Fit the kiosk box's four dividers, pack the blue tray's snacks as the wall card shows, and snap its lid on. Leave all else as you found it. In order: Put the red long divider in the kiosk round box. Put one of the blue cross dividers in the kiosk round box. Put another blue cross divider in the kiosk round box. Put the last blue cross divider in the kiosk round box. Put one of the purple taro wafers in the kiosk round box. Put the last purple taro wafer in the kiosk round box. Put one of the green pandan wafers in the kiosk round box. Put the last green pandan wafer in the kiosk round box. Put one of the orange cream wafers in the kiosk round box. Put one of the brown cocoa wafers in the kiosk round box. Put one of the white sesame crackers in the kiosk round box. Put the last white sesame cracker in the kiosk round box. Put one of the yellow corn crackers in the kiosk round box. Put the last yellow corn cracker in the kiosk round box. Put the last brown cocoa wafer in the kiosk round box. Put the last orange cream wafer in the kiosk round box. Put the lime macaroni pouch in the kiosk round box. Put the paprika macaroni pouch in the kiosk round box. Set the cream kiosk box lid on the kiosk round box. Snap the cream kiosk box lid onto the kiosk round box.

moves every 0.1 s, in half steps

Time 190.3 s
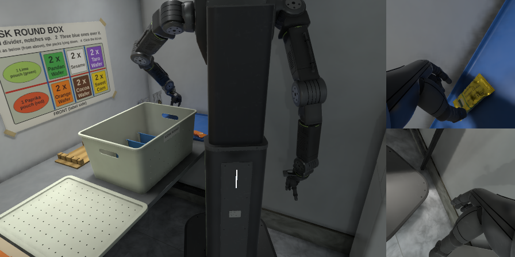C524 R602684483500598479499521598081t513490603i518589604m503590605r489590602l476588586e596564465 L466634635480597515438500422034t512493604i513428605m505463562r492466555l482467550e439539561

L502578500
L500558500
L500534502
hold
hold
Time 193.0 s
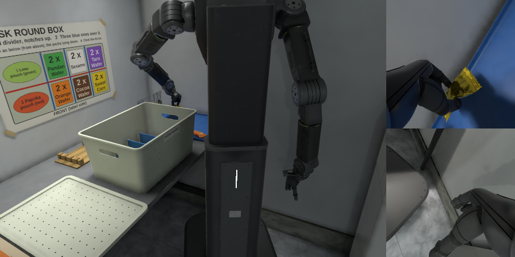C524 R602684483500598479499521598081t513490603i518589604m503590605r489590602l476588586e596564465 L466631635480597516438500422009t513476604i513446605m505464557r492465551l482466546e438540560

Lt500498500
L500496498i500503500
L500462498i500502500e478478495
L500416500t500499500m500500501r500500501e455454489
L502376500i500501500l500501501e439432484
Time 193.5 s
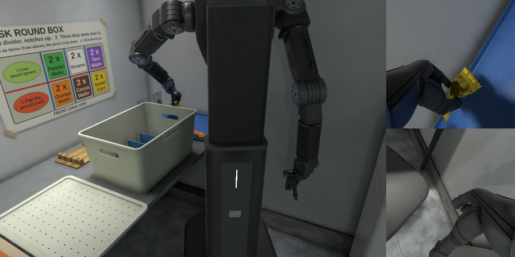C524 R602684483500598479499521598081t513490603i518589604m503590605r489590602l476588586e596564465 L466627636480597516438500422008t513476604i513446605m505464557r492465551l482466546e435537559

L502356498m500500502e437424482
L502348498r500500501l500501501e441418482
L502346496i500501500m500500502r500500502e447418479
L502346496l501500501e455420481
L502348496e463426482
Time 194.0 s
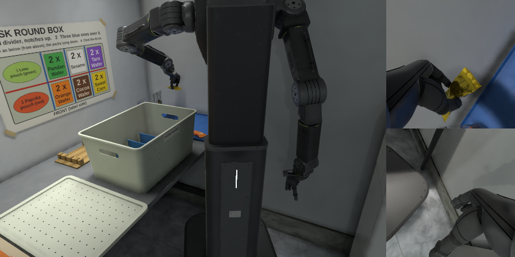C524 R602684483500598479499521598081t513490603i518589604m503590605r489590602l476588586e596564465 L466598636480597517438500422008t513476604i513445605m505464560r492466553l482467548e424522555

L502384498m500499501l500500501
L502428498l500500501
hold
Lm500500501
Lr500501501
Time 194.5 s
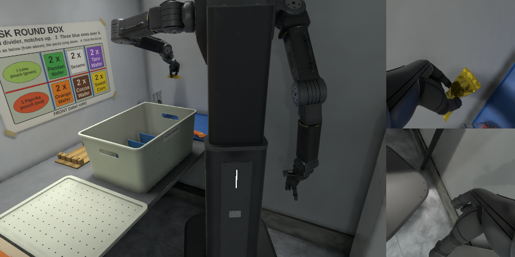C524 R602684483500598479499521598081t513490603i518589604m503590605r489590602l476588586e596564465 L466583635480597516438500422009t513476604i513445605m505463561r492466554l482467549e420515553

hold
B499499502
Lt500499500 B496496511
B492491524
B487486539
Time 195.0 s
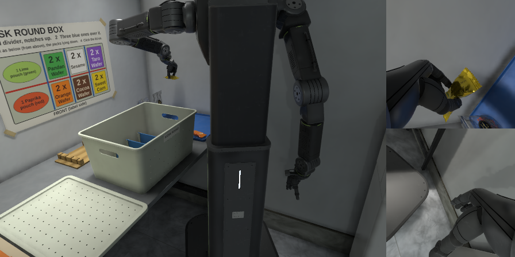C524 R605684484501598479494521598081t513490603i518589604m503590605r489590602l476588586e598564465 L462584631479597515441500419009t513476604i513445605m505464561r492466555l482467549e420515548

B482481553
B478477564
B476474571
B475472576
L502500500 B475471578
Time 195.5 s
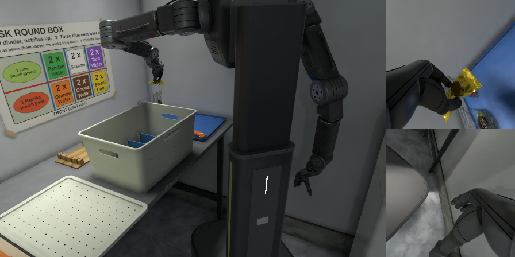C524 R618684490506598480471521593081t513490603i518589604m503590605r489590602l476588586e615564470 L445583598476597510462500407009t513476604i513445605m505464561r492466555l482467549e423515511

B475472576
B477474571
B479477563
B483481553
B487486540
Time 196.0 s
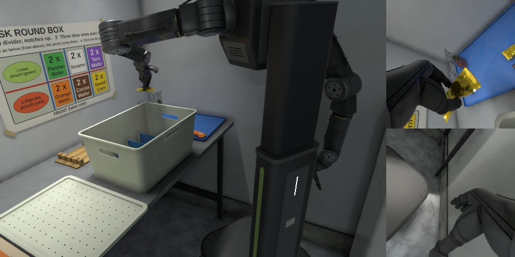C524 R629684499510598482451521584081t513490603i518589604m503590605r489590602l476588586e632564480 L436583565474597504484500401009t513476604i513445605m505464561r492466555l482467549e435515473

B492491525
hold
hold
hold
hold
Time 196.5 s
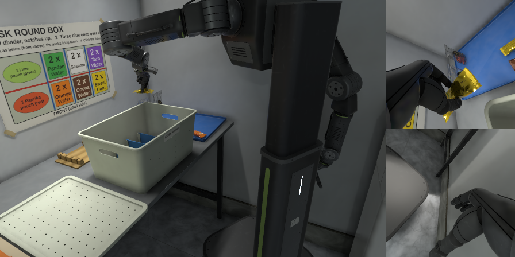C524 R630684501511598482448521583081t513490603i518589604m503590605r489590602l476588586e634564482 L435584561475597503487500401009t513476604i513445605m505464561r492466555l482467549e438515467

hold
hold
L530496470496506494500
L554494442491514489500
L577494419489520483500
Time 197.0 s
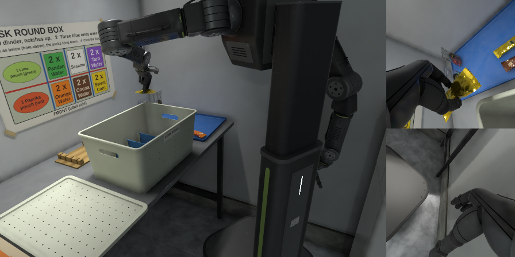C524 R630684501511598482448521583081t513490603i518589604m503590605r489590602l476588586e634564482 L440583556478597502483498401009t513476604i513445605m505464561r492466555l482467549e438514465

L586496408487522481500
L590498406487522479500
L590498406485520479500
L590498406485520479500
L592498406485520479500
